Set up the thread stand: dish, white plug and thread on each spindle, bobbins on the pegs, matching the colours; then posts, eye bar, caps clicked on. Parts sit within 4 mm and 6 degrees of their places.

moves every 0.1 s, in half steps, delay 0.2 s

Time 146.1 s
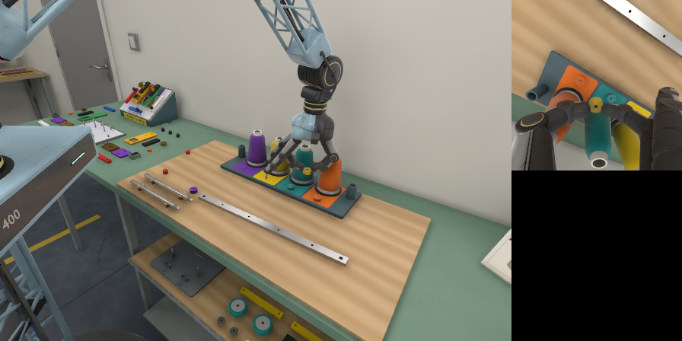C529 R537601438499600502401499516017t500478658i530611668m500517660r470611667e470455385

R414508567501508502500
R420522564500506500500
R434548553498506501500
R451566539
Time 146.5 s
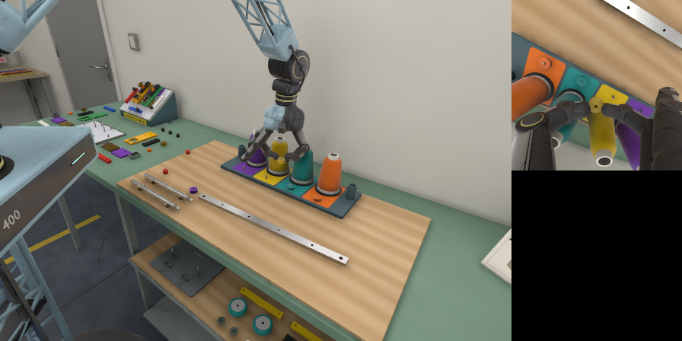C529 R520601452499600502402498522017t500478658i530611668m500517660r470611667e461450395

R475566520
R490548506e512526523
R497524499e505514511
hold
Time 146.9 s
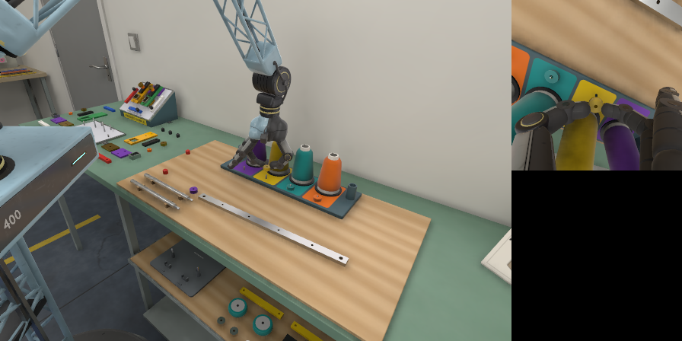C529 R511614459498600501403498524017t500478658i530611668m500517660r470611667e461455404

R502500499
hold
hold
hold
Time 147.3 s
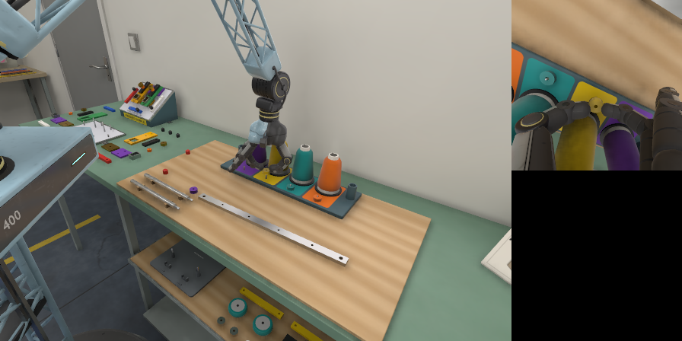C529 R511615459498600501403498524017t500478658i530611668m500517660r470611667e461457405

R500508500503502501500
R500516500506502499500
R500520500
R500518500i500505497m500498499r500499501
R499516498t500501500i500502499m500499500r500499500
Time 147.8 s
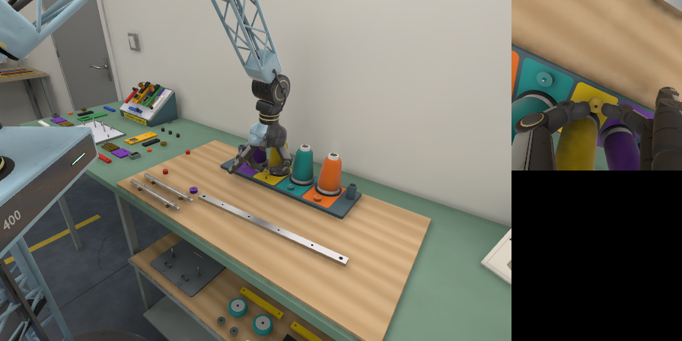C529 R511618459499600504403498525017t500478658i530611668m500517660r470611667e462457405

R499516498t500499500i500499500m500501500r500500499
R499510498i500498502r500501499
Rt500498500i500497502m500502500
Rt500496500i500506496m500506500r500506497
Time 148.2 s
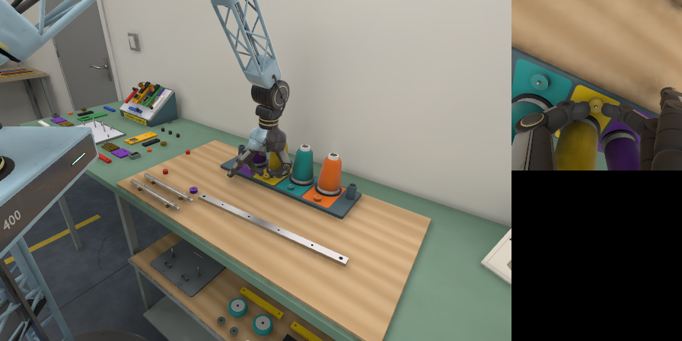C529 R511621459499600504403498525017t500478658i530612668m500518660r470610667e464459405

Ri500510492r500509494
Ri500510492r500509493
Rr500507494
hold
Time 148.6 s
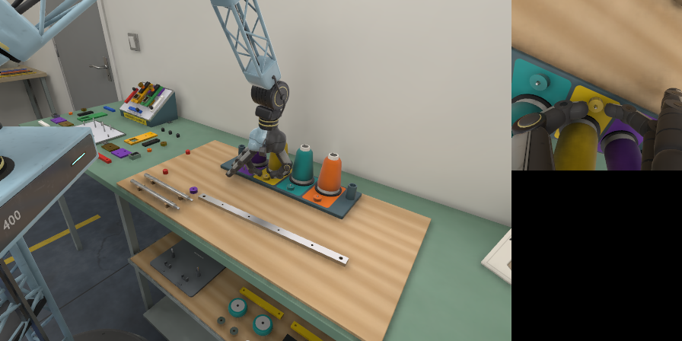C529 R511621459499600504403498525026t500474658i530617663m500523660r470618662e464460406

Ri500505496r500503498
R497496499i500505496
R485482495
R466466490
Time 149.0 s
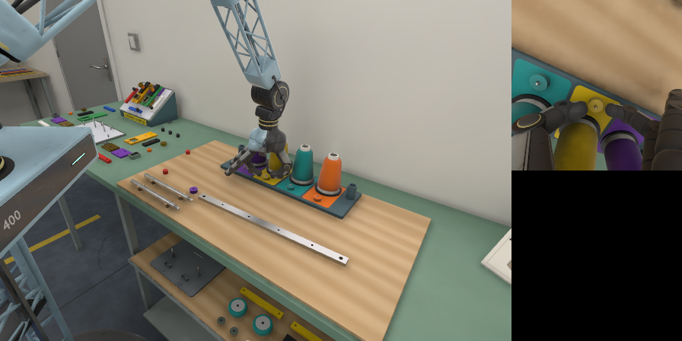C529 R511621459499600504403498525027t500474657i530622659m500524660r470625657e464460406

R437466482i500502498
R413478476
R401492472
R398500471e451462509
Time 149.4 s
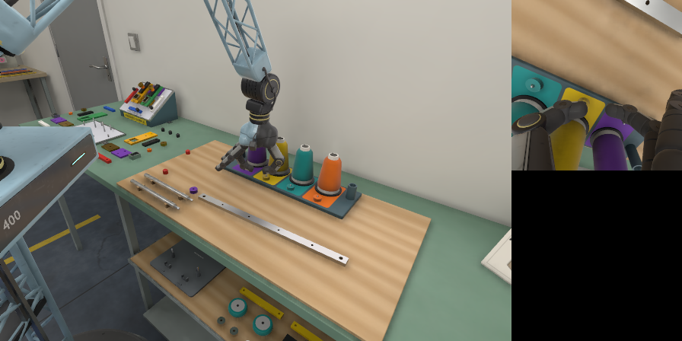C529 R502616456499600504403498525027t500473658i530623659m500524660r470625657e459453404

R398506471
R399510473498502501500
R401512472
R401512472
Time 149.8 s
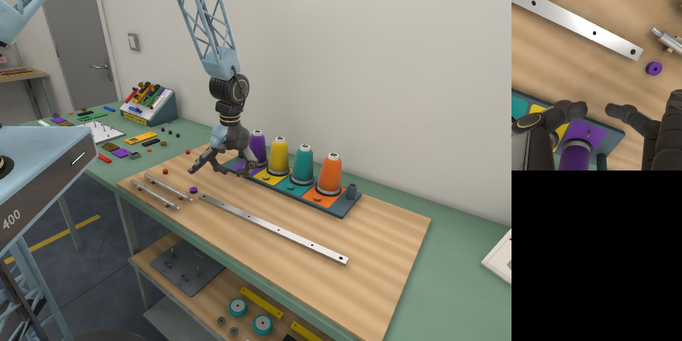C529 R481616451500600504403499525027t500473658i530623659m500524660r470624657e449445405

R403514473
R414516475
R437520482
R460518489
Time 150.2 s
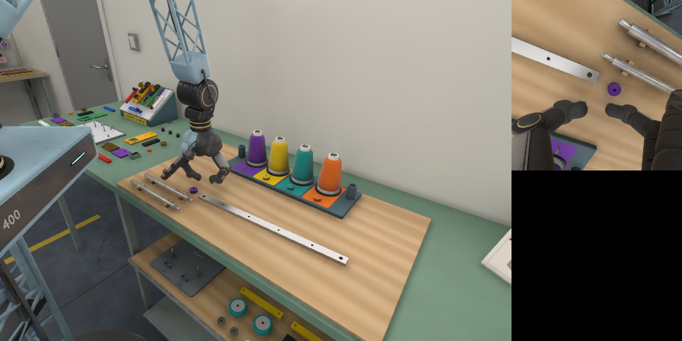C529 R461619445500600504403499526027t500473658i530623659m500524660r470624657e441441408

R481512495
hold
R499500498
hold
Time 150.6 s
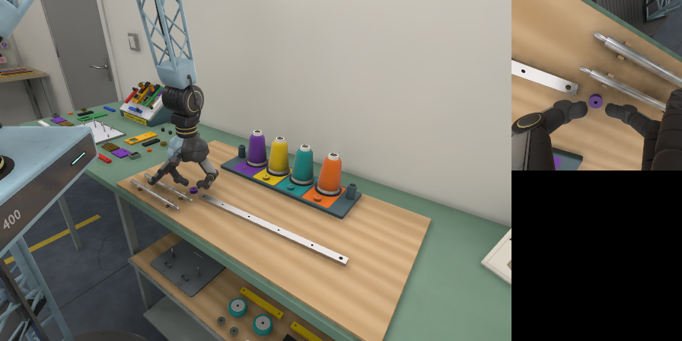C529 R453622444499600504403498526027t500473658i530623659m500524660r470624657e438442412

R500502500t500502500i500502498m500499500
R500512500t500501500
R501522502t500502500i500499501m500497499r500497502
R501518502t500499500i500502498m500500501r500500499
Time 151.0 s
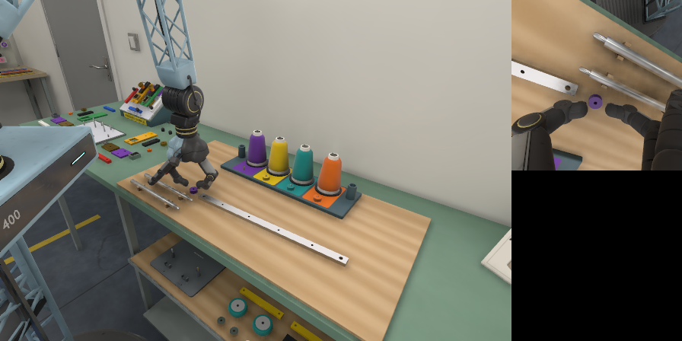C529 R453622444499600504403498526026t500474657i530622659m500523660r470624657e438442412

R500508500t500501500i500501499m500498499r500499501
Ri500503497m500499500r500503498
Ri500503497m500498499r500501500
Rt500501499i500500499m500498499r500497503
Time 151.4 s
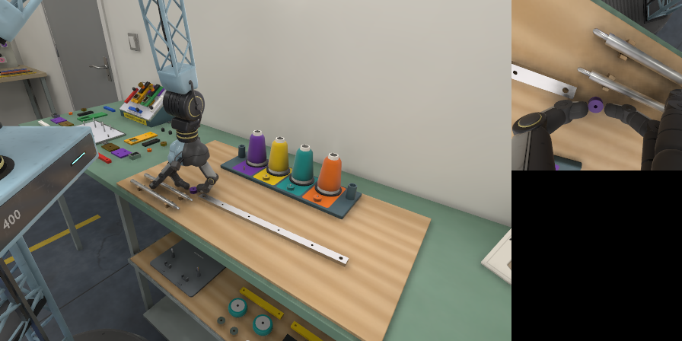C529 R453625444499600503403498526024t500475658i530621660m500522660r470624658e439444415

Rt500503500i500504497m500498500r500500499
Rt500505500m500496501r500501499
hold
Rt500499500m500500501
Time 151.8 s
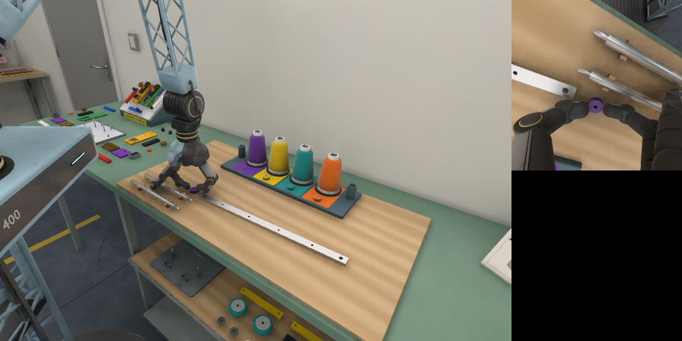C529 R453625444499600503403498526020t500476657i530620661m500520659r470623658e439444415

Rt500501499i500500499m500498498r500497503
Ri500497502r500494505
Ri500497503m500497499r500494505
Ri500499501r500495504
